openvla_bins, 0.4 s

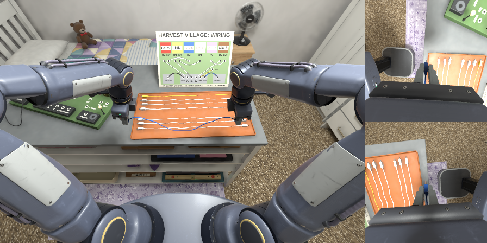R 216 -6 644, 17 58 80, 0 81 -58, 11. L -222 -7 643, -17 58 80, 0 -81 59, 11. Base. Head 0 54. Camera 696, 0 -58 -81

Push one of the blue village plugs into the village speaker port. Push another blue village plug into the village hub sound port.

129 128 128 128 128 128 0 128 128 128 128 128 128 0 128 128 128 128 128
